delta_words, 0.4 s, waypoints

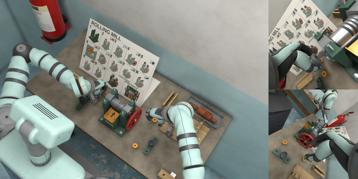R 78 1132 504, -1 100 0, -81 -1 59, 36, tips 13 15 104, 18 64 105, 4 63 105. L -173 1210 690, 0 100 0, -59 0 -81, 33, tips 13 -16 104, 18 -62 105, 3 -63 105. Base. Camera 1335, -1 86 51, 100 1 0

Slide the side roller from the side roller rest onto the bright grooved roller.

R right 0 close 1t500499500i500500500m500499500 L right 2 up 1 near 2 tipaway 0 close 15t503468489i499521494m500513496 B500500500
